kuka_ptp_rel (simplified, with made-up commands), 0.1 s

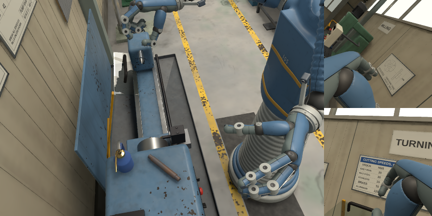R joints 104 20 104 86 40 51 -102, 869 106 753, 56 50 -67, 75 4 66, 22, tips 29 40 176, 31 107 178, 10 70 120, -18 65 107. L joints 159 -11 -44 137 -12 55 108, 629 608 679, 98 -8 -18, -10 -99 -9, 154, tips 26 17 196, 37 -167 199, 7 -168 200, -22 -169 194. Torso joints 561. Camera 817 930 1316, 0 -64 -76, -98 14 -11

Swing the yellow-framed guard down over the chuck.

R: PTP_REL {A1 0.09, A2 0.10, A3 -0.10, A4 -0.03, A5 0.11, A6 -0.12, A7 -0.01}
R: GRIP(20.5)
R: SET_thumb({thumb_x 0.3, thumb_y 1.3, thumb_z 0.3})
R: SET_middle({middle_x 1.1, middle_y -0.1, middle_z -0.2})
